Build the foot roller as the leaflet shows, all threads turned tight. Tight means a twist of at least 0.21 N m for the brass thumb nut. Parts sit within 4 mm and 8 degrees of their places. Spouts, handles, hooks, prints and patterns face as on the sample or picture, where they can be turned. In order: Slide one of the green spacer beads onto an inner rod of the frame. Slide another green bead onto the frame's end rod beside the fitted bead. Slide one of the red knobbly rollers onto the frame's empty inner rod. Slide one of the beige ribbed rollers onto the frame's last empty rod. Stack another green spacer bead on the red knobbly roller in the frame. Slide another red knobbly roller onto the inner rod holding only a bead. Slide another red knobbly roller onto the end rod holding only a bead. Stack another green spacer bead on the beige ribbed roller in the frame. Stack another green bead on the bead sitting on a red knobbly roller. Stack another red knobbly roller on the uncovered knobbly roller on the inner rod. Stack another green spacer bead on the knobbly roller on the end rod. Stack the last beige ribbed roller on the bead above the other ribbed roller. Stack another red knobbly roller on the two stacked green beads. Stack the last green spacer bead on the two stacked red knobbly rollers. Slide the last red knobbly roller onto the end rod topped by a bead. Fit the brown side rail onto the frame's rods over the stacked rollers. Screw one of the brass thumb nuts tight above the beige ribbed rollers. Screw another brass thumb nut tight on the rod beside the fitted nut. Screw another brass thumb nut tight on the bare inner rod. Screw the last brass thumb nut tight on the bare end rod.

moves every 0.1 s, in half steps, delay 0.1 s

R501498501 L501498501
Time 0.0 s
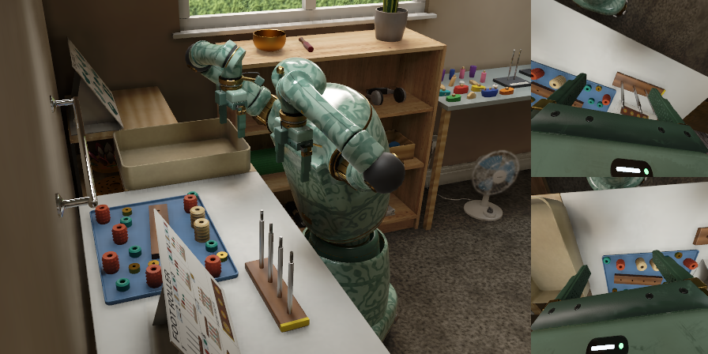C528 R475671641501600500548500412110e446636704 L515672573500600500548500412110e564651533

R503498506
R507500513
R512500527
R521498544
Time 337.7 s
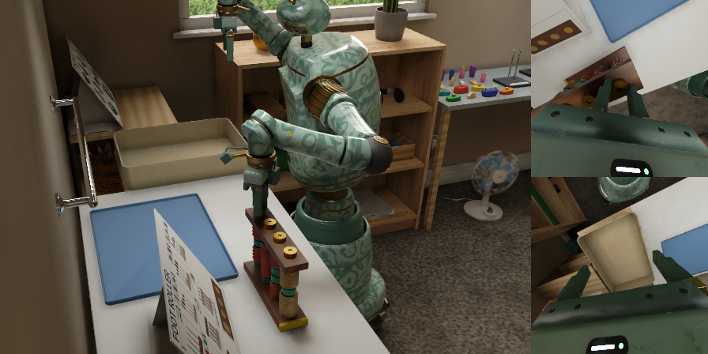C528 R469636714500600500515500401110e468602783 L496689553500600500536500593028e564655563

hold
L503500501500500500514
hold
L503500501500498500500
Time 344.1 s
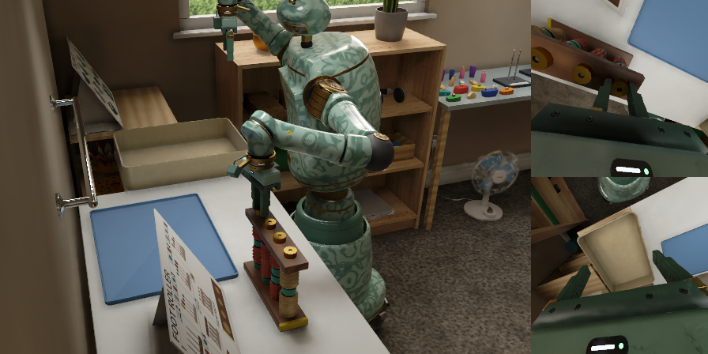C528 R469637714500600500515500401110e468603783 L496690553501600500460500592028e565653563

Re498498501 L503500501500608500500e498512501
L503500501500600500500
L501500502500562500500
hold
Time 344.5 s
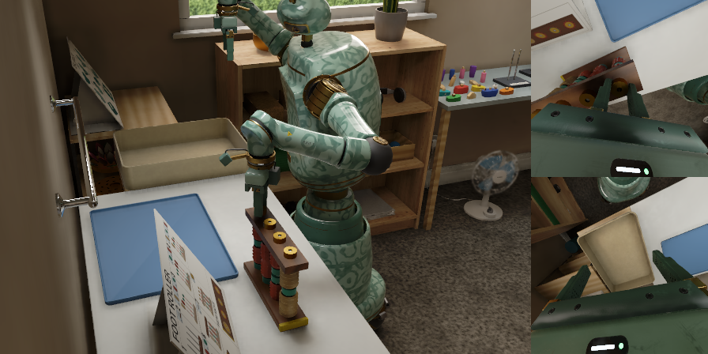C528 R469636714500600500515500401110e468603783 L496690553501600500533500594028e564655563

hold
hold
L503500501500500500514
hold
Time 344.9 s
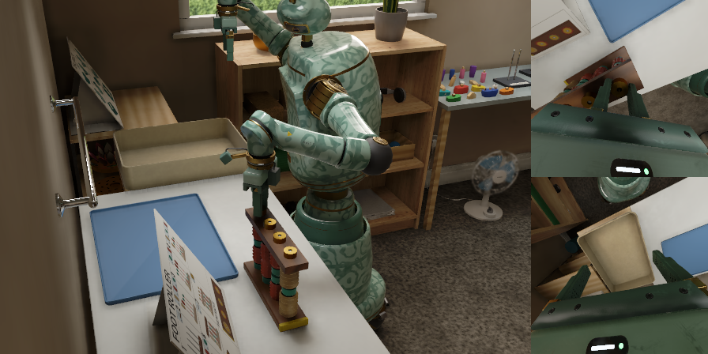C528 R469636714500600500515500401110e468603783 L496690553501600500537500593042e564655563

hold
hold
L500500500500476500500
L500500500500432500500
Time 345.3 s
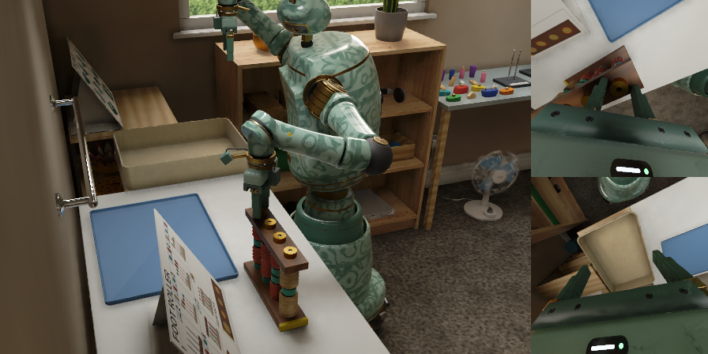C528 R469636714500600500515500401110e468603783 L496690553501600500535500594042e564655563

L500498500500404500500
L500498500498394501500e501496502
L500498500498394501500
L501498502500392500500
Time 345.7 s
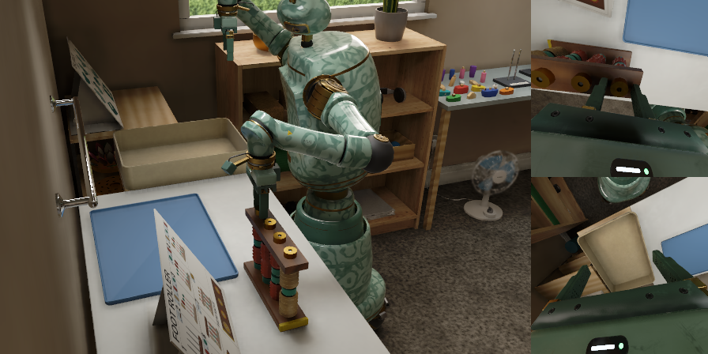C528 R469636714500600500515500401110e468603783 L496690553501600499465501594042e565654563

L501500502500392500500
L500500500500394500500e504494500
L500498500500394500500
L502498499500392500500
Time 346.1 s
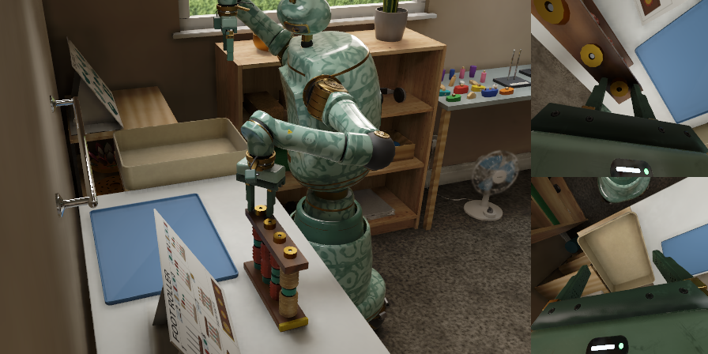C528 R469636714500600500515500401110e468603783 L496690553501600500408501540042e565652563

L503500501500394500500e504496500
L501500502500394500500
L500498500500394500500
L500500500500392500500
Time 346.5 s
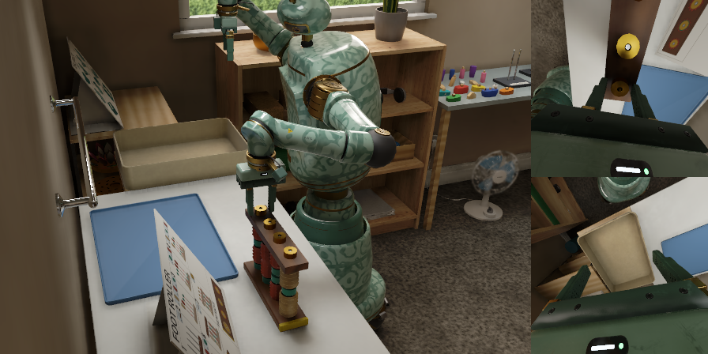C528 R469636714500600500515500401110e468603783 L496690553501600500408501462042e566650563

L500500500500392500500e500494500
L501498502500394500500
L501498502500394500500
L501498502500392500500
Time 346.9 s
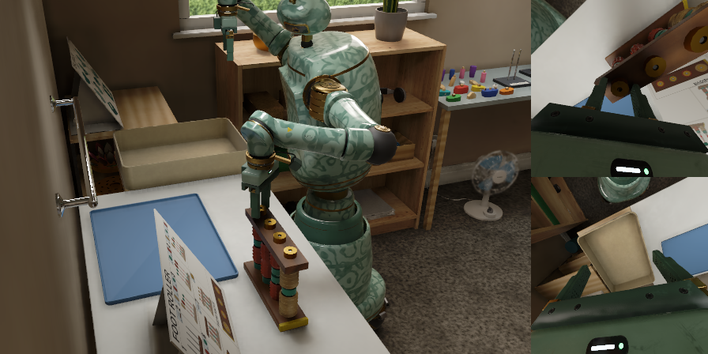C528 R469636714500600500515500401110e468603783 L496690553501600499464500407042e566648563

L502500499500392500500e500496500
L502500499500394500500
L500498500500394500500
L501498502500392500500
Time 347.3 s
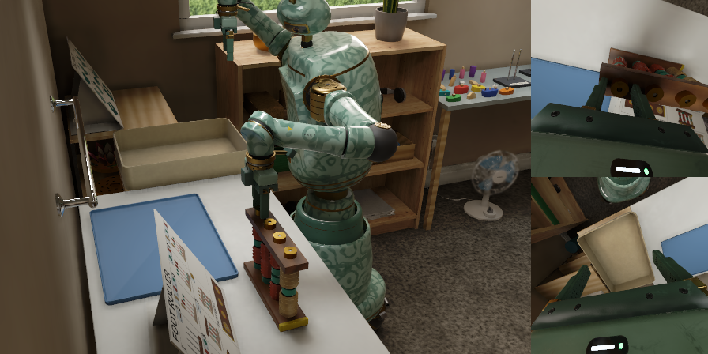C528 R469636714500600500515500401110e468603783 L496690553501600499542499409042e566646563

L501498502500394500500e500496500
L500500500500394500500
L500500500498392501500
L503500501500392500500
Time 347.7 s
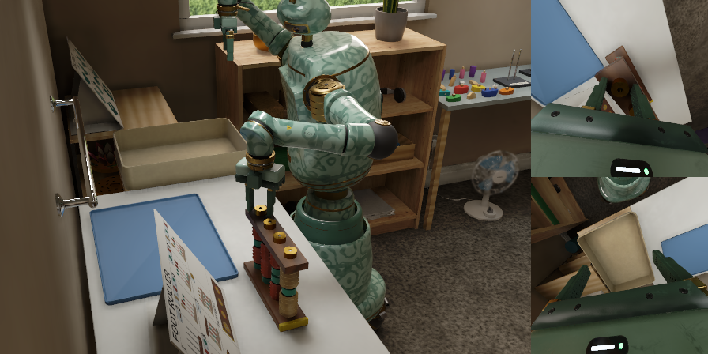C528 R469636714500600500515500401110e468603783 L496690553501600499597499478042e566644563

L503498501501418502500e505496502
L500498500500460500500
hold
hold
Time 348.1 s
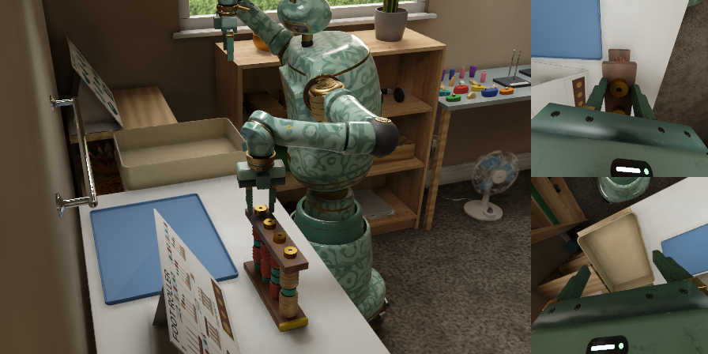C528 R469636714500600500515500401110e468603783 L496690553501600500599499516042e567643563

L500498500498502501460
L503498501499502503460
L503500501501500502471
hold
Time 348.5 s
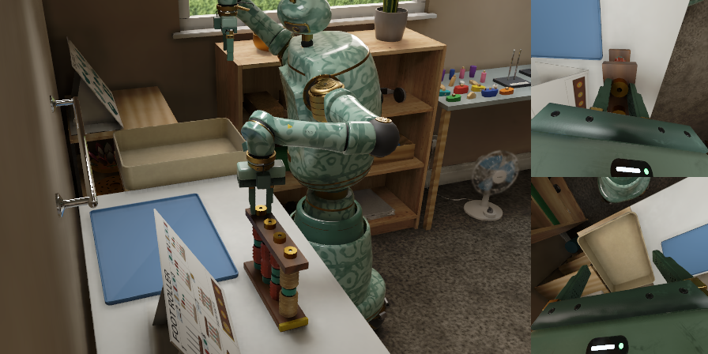C528 R469636714500600500515500401110e468603783 L496690553501600499599500515028e567643563

L500500500500524500500
L500500500500566500500
L500500500500596500500
L500500500500606500500e495512498
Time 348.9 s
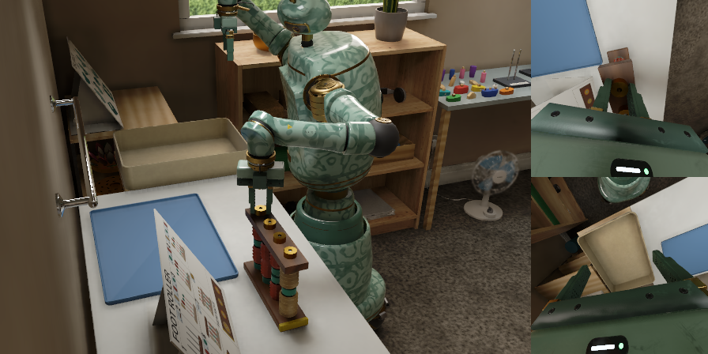C528 R469636714500600500515500401110e468603783 L496690553501600500599499483028e567643563

L500500500500608500500
L500500500500608500500
L500500500500608500500e502510499
L500500500500606500500
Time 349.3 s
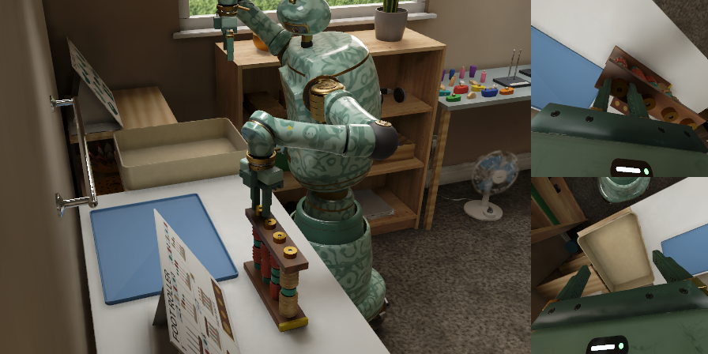C528 R469636714500600500515500401110e468603783 L496690553501600500547499412028e567646563

L500500500500606500500
L500500500500608500500e497510499
L500500500500608500500
L499500503500608500500
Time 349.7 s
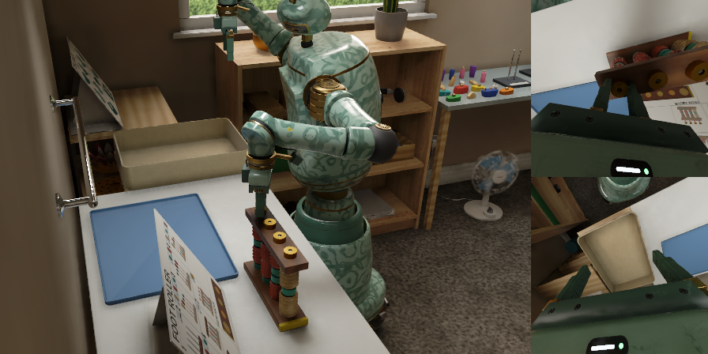C528 R469637714500600500515500401110e468603783 L497690553501600500478500402028e566647563

L499500503500606500500e496512498
L499500503500606500500
L499500503500608500500
L501500502500608500500
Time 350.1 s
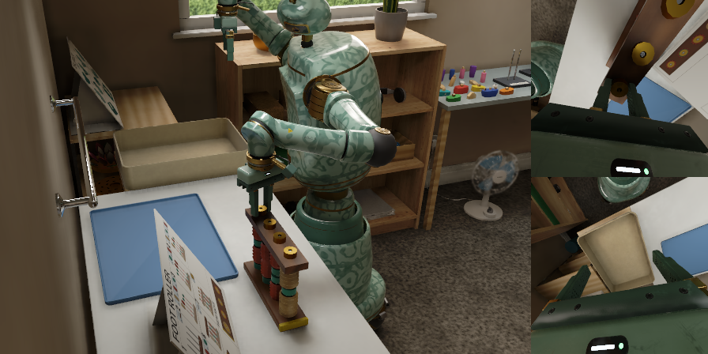C528 R469636714500600500515500401110e468603783 L496690553501600500415500447028e566649563

L501500502500606500500e496510498
L501500502500606500500
L501500502500608500500
L501500502500608500500e499510498
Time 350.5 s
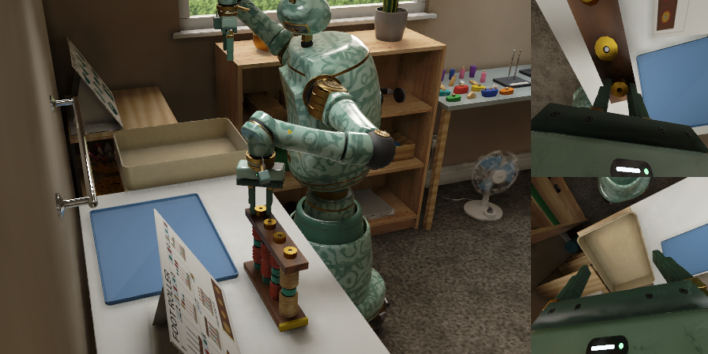C528 R469636714500600500515500401110e468603783 L496690553501600500406501535028e565651563

Re505494502 L501500502500606500500
L501500502500606500500
Re503496501 L501500502500608500500e498512501
L501500502500608500500
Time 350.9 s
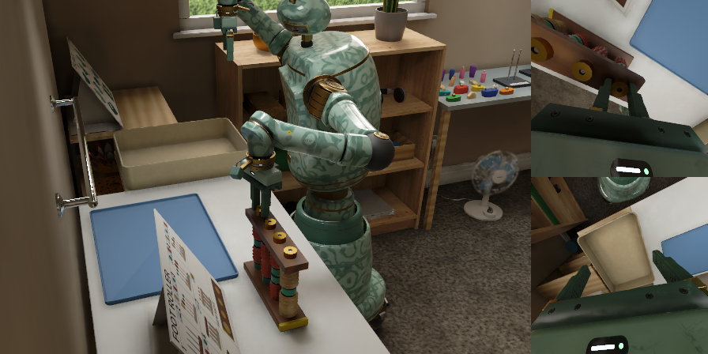C528 R469636714500600500515500401110e469602783 L496690553501600500460501592028e565653563

L501500502500608500500
L503500501500608500500e497512502
L503500501500582500500
L503500501500540500500
